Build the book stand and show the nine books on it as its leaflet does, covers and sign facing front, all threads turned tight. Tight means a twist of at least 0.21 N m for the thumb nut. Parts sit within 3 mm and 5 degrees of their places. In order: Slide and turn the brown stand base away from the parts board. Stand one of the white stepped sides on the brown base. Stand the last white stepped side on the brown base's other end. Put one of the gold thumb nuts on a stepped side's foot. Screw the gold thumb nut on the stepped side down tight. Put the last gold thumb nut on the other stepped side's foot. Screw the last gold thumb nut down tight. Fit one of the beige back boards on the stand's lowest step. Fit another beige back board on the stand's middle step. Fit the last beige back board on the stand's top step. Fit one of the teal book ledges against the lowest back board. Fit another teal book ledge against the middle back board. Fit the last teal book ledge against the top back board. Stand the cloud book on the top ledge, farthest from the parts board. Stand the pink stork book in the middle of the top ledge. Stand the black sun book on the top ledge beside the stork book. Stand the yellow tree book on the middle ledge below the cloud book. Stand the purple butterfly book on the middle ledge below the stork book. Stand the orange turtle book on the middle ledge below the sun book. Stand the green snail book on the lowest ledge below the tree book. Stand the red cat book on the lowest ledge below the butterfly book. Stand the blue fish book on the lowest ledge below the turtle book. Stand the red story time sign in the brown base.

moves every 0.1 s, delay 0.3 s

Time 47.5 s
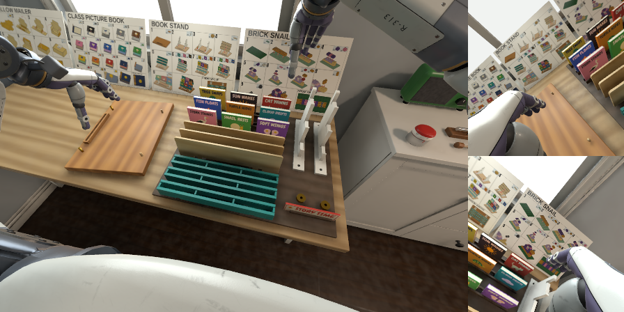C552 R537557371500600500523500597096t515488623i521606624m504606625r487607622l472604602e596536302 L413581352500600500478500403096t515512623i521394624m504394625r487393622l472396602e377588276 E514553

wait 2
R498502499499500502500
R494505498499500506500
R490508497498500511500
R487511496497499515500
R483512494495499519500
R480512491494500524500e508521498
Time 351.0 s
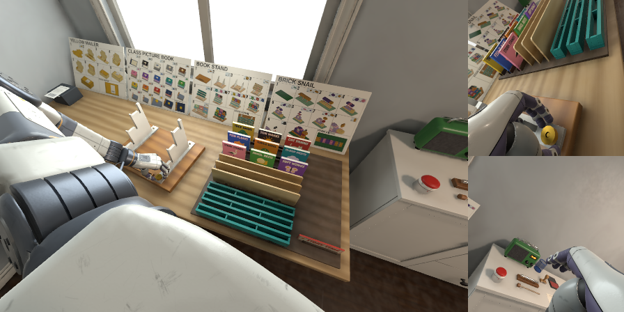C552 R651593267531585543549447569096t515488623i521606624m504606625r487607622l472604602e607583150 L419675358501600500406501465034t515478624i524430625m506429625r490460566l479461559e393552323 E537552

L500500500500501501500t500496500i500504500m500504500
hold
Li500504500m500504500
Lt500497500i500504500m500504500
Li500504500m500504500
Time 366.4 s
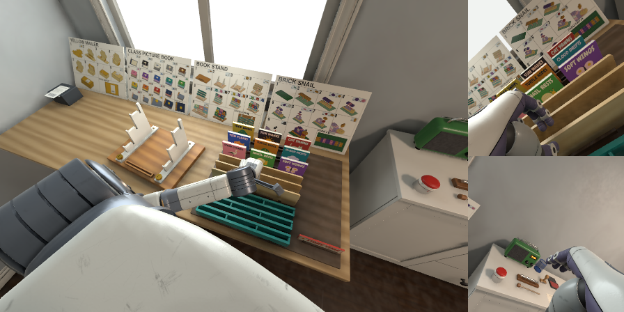C552 R651592267531585543549447569096t515488623i521606624m504606625r487607622l472604602e607583150 L520657347504599511468512406023t515472625i523435625m506435626r490460566l479461559e430625299 E537552

L500507500t500495500i500504500m500506500
L500503500t500495500i500504500m500506500
Lt500495500i500504500m500506500
Lt500499500i500505500m500501499
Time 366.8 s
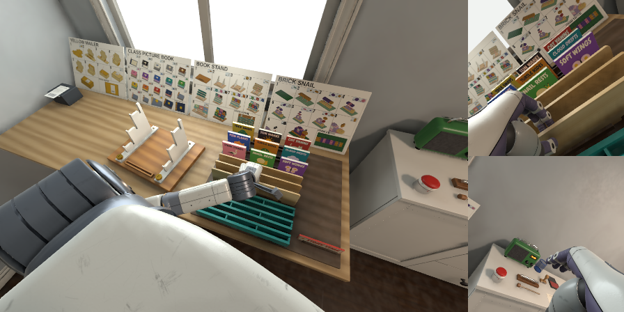C552 R651593267531585543549447569096t515488623i521606624m504606625r487607622l472604602e607583150 L520663346504599511468512406011t515466625i523439625m506441626r490460566l479461559e430625297 E537552

Li500505500
Lt500500499i500505500
Lt500493498i500501499m500503499
Lt501484495i499505497m499507497r500500498l500500498
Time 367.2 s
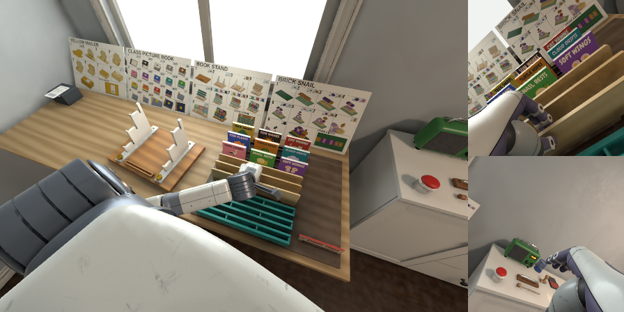C552 R651593267531585543549447569096t515488623i521606624m504606625r487607622l472604602e607583150 L520663347504599511468512406004t515464625i523445626m507445626r490460566l479461559e430625297 E537552

Lt502477491i498508496m499510495r500500497
Lt502476490i497511495m499512494r500500497l501500497
Lr500500497
Lt502478491r500500497l501499498
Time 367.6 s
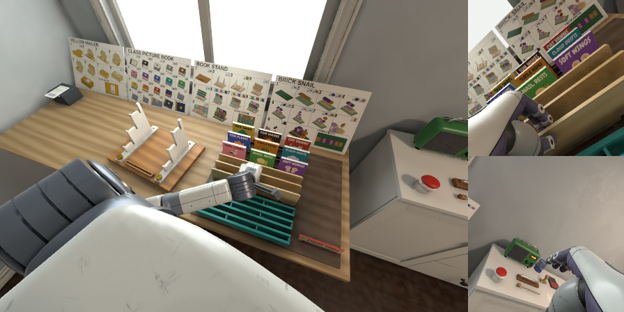C552 R651593267531585543549447569096t515488623i521606624m504606625r487607622l472604602e607583150 L520663346504599511468512406002t515462624i524445625m506445625r490460565l478461558e430625297 E537552

Lr500500497l501499498
L500494500r500500497l500500498
L500484500l500500498
L499470501r500499497l500500498
L496459502e500494514
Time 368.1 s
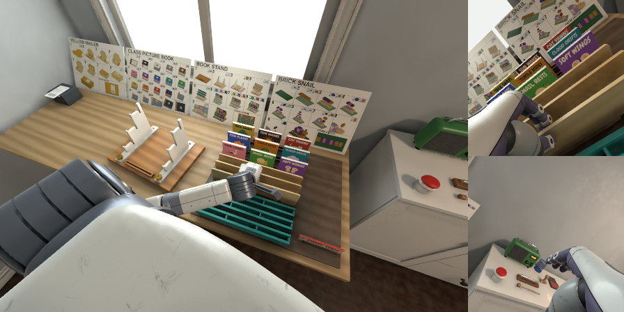C552 R651593267531585543549447569096t515488623i521606624m504606625r487607622l472604602e607583150 L520663346504599511468512406001t515461624i523446625m507446625r490460561l479460555e430625297 E537552

L489451504m498512494l500499498e495490518
L479449508500501500500e487485520
L468453512r500499499
L458460516499502500500
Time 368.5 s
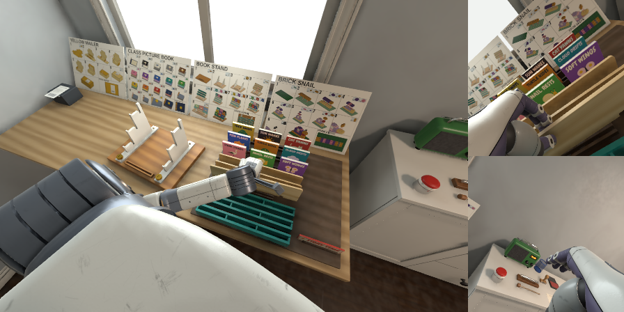C552 R651593267531585543549447569096t515488623i521606624m504606625r487607622l472604602e607583150 L520653347504599511468512406000t515461624i523446625m507446625r490459558l479460553e430625300 E537552

L451471518
L447478520500502500500i499510496r499499499l500499500
L444485520
L444488521500502500500
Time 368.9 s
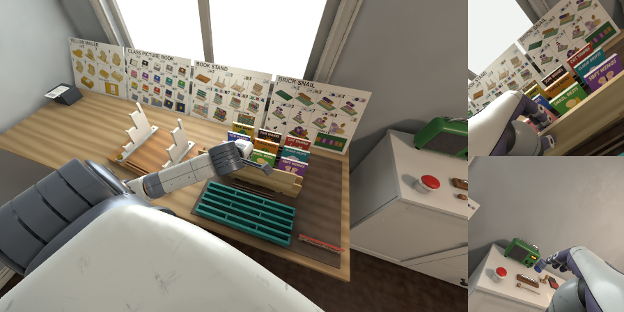C552 R651593267531585543549447569096t515488623i521606624m504606625r487607622l472604602e607583150 L508635351504599511467512406000t515461624i523446625m507446625r490458557l478459551e420617306 E537552

L444490521500502500500
L444491522
L443491522501501501500
L442491522501501501500
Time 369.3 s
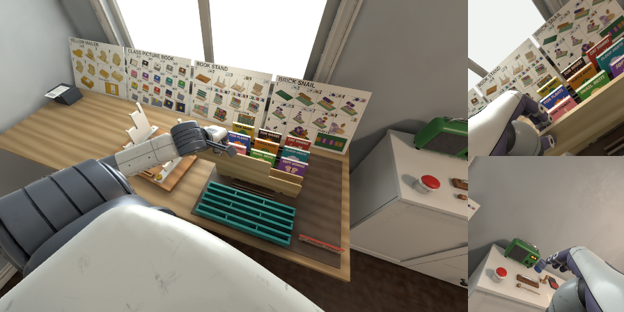C552 R651593267531585543549447569096t515488623i521606624m504606625r487607622l472604602e607583150 L486628358505599511464511407000t516462624i524446625m507446625r490458556l478458551e398599303 E537552

L442491522501502500500
L443491522
L443491522501502500500e497501478
L444491522e501506484
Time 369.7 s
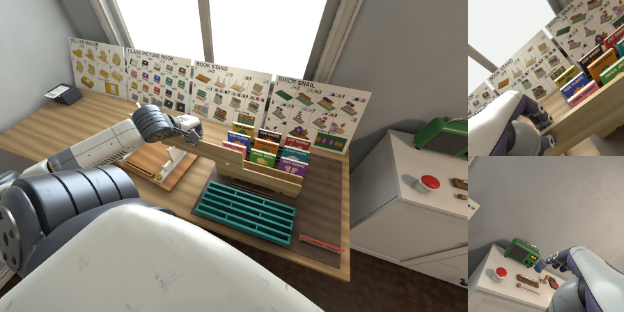C552 R651593267531585543549447569096t515488623i521606624m504606625r487607622l472604602e607583150 L464624367504599511462511408000t516462624i524446625m507446625r490458556l478458551e386589289 E537552

L443493522500502501500e505513489
L443496521500502501500e504508496
L443503521
L444509521500502500500
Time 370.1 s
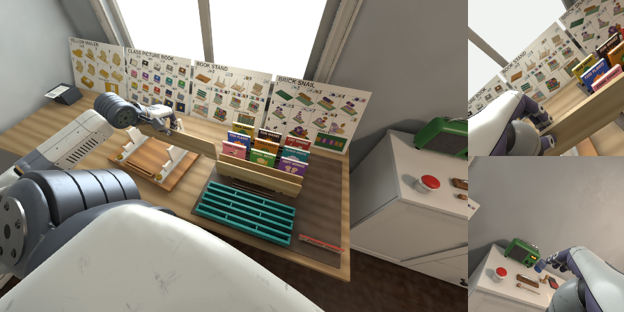C552 R651592267531585543549447569096t515488623i521606624m504606625r487607622l472604602e607583150 L441621375505599511460512409000t516462624i524446625m507446625r490458556l478458551e384588279 E537552

L449518519t503478491m498513493
L455528517
L467539513501501501500
L477546509
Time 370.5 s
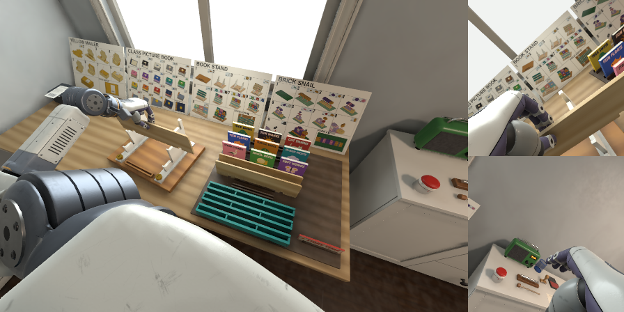C552 R651593267531585543549447569096t515488623i521606624m504606625r487607622l472604602e607583150 L418622383506599511457512410000t516462624i524446625m507446625r490458556l478458551e385590279 E537552

L487545505
L494535502500500501500
L498522500
L500509499
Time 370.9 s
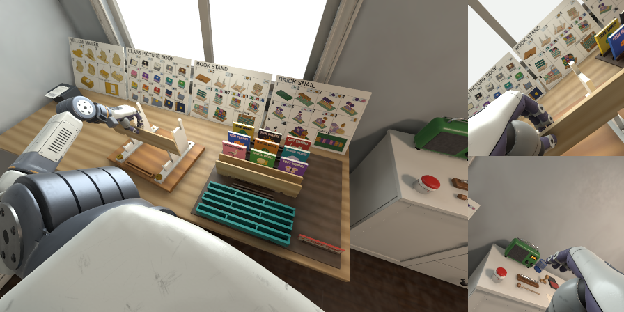C552 R651593267531585543549447569096t515488623i521606624m504606625r487607622l472604602e607583150 L403636388506599511456512411000t516462624i524446625m507447625r490458556l478458551e387593281 E537552

hold
hold
hold
L502501503499502501500
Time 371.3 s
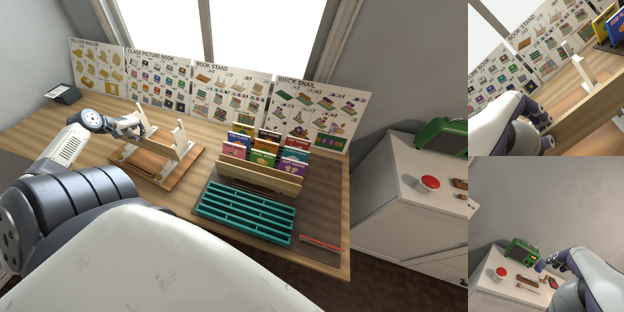C552 R651593267531585543549447569096t515488623i521606624m504606625r487607622l472604602e607583150 L402646389505599511456512411000t516462624i524446625m507447625r490458556l478458551e389596282 E537552

L504503506498504502500
L504503508497504503500
L503503506498503503500
L502501503499502502500
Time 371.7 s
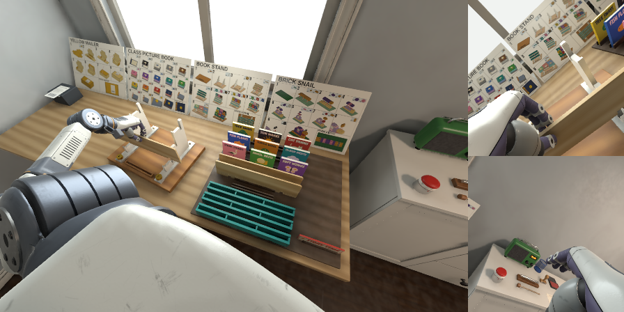C552 R651592267531585543549447569096t515488623i521606624m504606625r487607622l472604602e607583150 L402647390504599510454511412000t516462624i524446625m507447625r490458556l478458551e389596283 E537552

hold
hold
hold
hold
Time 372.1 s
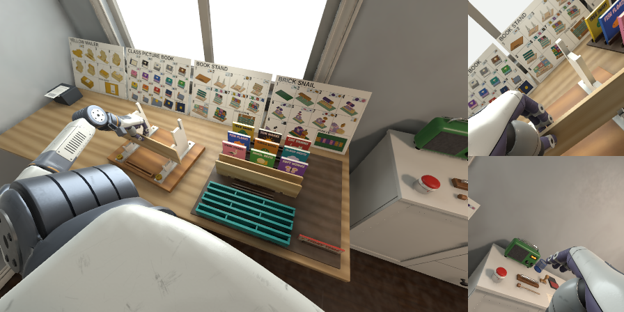C552 R651593267531585543549447569096t515488623i521606624m504606625r487607622l472604602e607583150 L403648391501600507451507413000t516462624i524446625m507447625r490458556l478458551e389595287 E537552

L500501501
L500503501
L501505500
L501506499499500500500
L500506499
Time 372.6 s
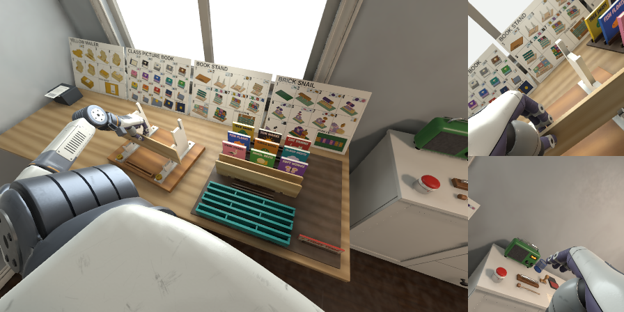C552 R651593267531585543549447569096t515488623i521606624m504606625r487607622l472604602e607583150 L403648391501600507451507413000t516462624i524446625m507447625r490458556l478458551e389595287 E537552

L500506500
L500506500e500499501
L500506500
L500505500
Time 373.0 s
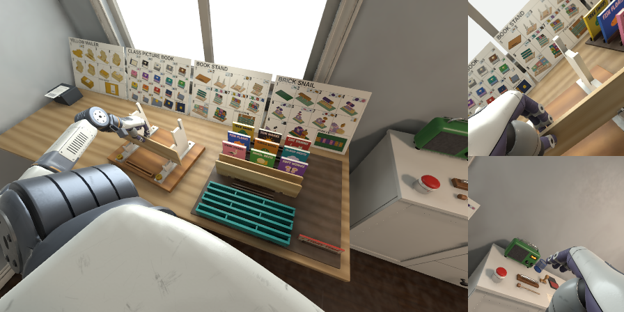C552 R651593267531585543549447569096t515488623i521606624m504606625r487607622l472604602e607583150 L403650391501600506450506413000t516462624i524446625m507447625r490458556l478458551e390595288 E537552

L500505500
L500506500
L500506500
L500506500
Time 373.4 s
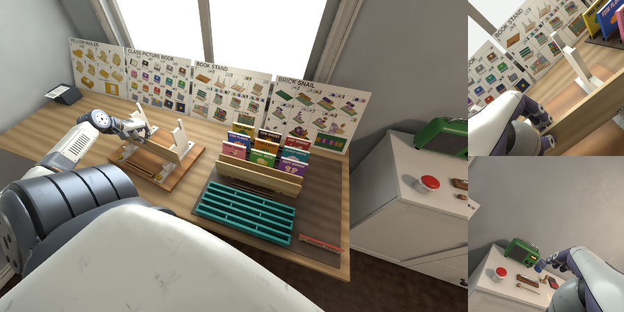C552 R651593267531585543549447569096t515488623i521606624m504606625r487607622l472604602e607583150 L403653391502600506451506413000t516462624i524446625m507447625r490458556l478458551e390596288 E537552

L500506500
hold
L500502500
Lt501478491i497510496
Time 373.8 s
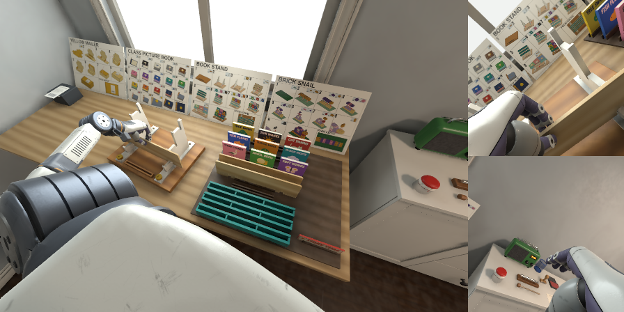C552 R651593267531585543549447569096t515488623i521606624m504606625r487607622l472604602e607583150 L403655392502600506451506413000t516462624i524446625m507447625r490458556l478458551e391597288 E537552

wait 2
Lt501489496i499505498m499507496
Lt501500500i501500500m500501500
Lt500502500i501498500m500498500
Lt500503500i500496500m500496500
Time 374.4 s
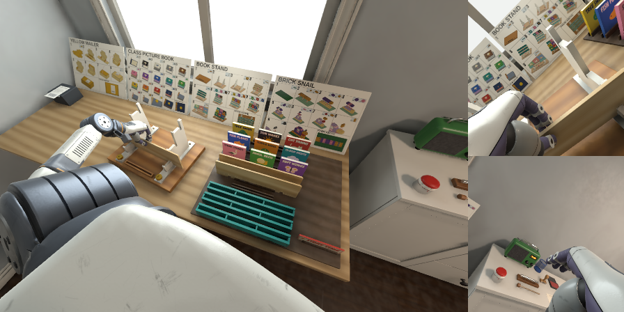C552 R651593267531585543549447569096t515488623i521606624m504606625r487607622l472604602e607583150 L403656392502600507450507413000t516462624i523446625m507447625r490458556l478458551e391597289 E537552

Lt500509500i501489500m500488500r500501502l500501501
Li500491500m500489500r501503503l501502505
Lt500505500m500493500r500501506l500501503
Li499499500r500501504l501502503
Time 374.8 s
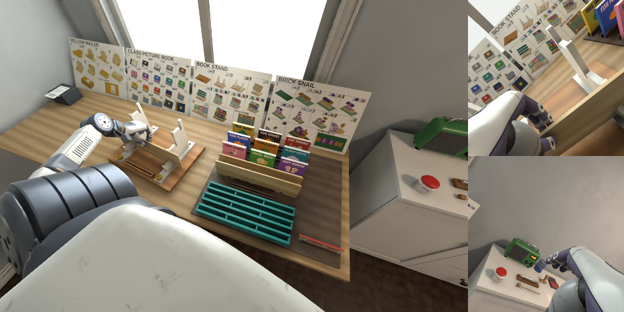C552 R651593267531585543549447569096t515488623i521606624m504606625r487607622l472604602e607583150 L403657392502600506450506413006t516465625i524444625m507444625r490458556l478458551e391597289 E537552

Ll501502503
Lt499500500r500500502
Lr500500502
Lr500500502l500500502
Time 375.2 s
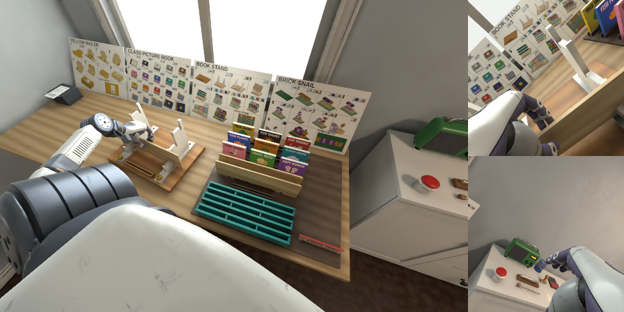C552 R651593267531585543549447569096t515488623i521606624m504606625r487607622l472604602e607583150 L403657392502600506451506413023t516472625i524435625m507434625r490460561l478460555e391597289 E537552

Lr500500502
Lr500500502
Ll500499501
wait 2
L500489500
L501476499
L504461499
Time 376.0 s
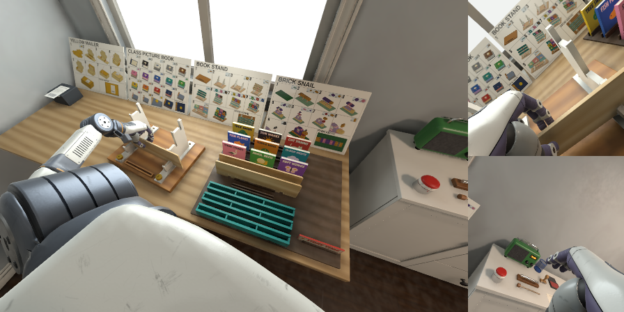C552 R651593267531585543549447569096t515488623i521606624m504606625r487607622l472604602e607583150 L403657392502600507451506413023t515472625i524435625m507434625r490460566l478461559e391597289 E537552

L509454496
L522453493500499500500
L535459489500498499500
L546472486500498499500
